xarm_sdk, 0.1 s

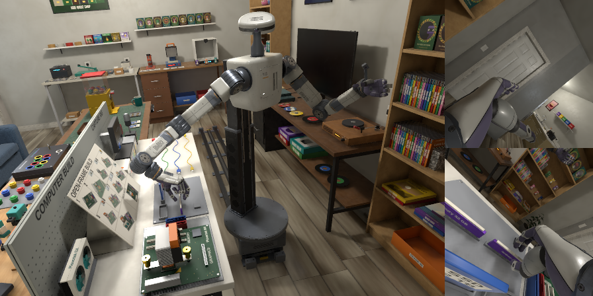R 177 -679 49, 24 0 -97, 52 84 13, 24, tips 15 27 124, 24 66 125, 6 67 126, -10 41 66, -21 39 60. L 621 32 432, -2 -98 17, -98 -1 -19, 96, tips 15 12 123, 21 -106 124, 4 -106 125, -13 -107 122, -28 -104 102. Base. Camera 1053 -1179 740, -68 59 -43, 68 73 -8
right.set_servo_cartesian([176.7, -678.6, 48.5, 172.4, 11.5, 146.7])
right.set_gripper_position(216)
right.move_thumb(15.2, 27.1, 123.8)
right.move_index(24.1, 66.5, 125.0)
right.move_middle(5.9, 66.5, 125.7)
right.move_ring(-9.7, 40.6, 65.9)
right.move_little(-21.4, 38.9, 59.9)
left.set_servo_cartesian([621.2, 31.6, 432.0, -48.0, -75.1, 137.7])
left.set_gripper_position(850)
left.move_thumb(15.0, 12.0, 123.1)
left.move_index(21.1, -105.7, 124.2)
left.move_middle(4.0, -106.2, 125.3)
left.move_ring(-12.6, -106.9, 121.5)
left.move_little(-28.1, -104.4, 102.2)
base.move(0.0, 0.0, 0.0)

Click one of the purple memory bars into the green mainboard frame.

right.set_servo_cartesian([176.7, -678.7, 40.5, 172.5, 11.6, 146.7])
right.set_gripper_position(214)
right.move_thumb(14.9, 26.7, 124.2)
right.move_middle(5.9, 66.4, 125.8)
right.move_ring(-9.8, 40.9, 66.0)
right.move_little(-21.2, 38.9, 60.0)
left.set_servo_cartesian([621.0, 31.8, 432.2, -48.0, -75.1, 137.7])
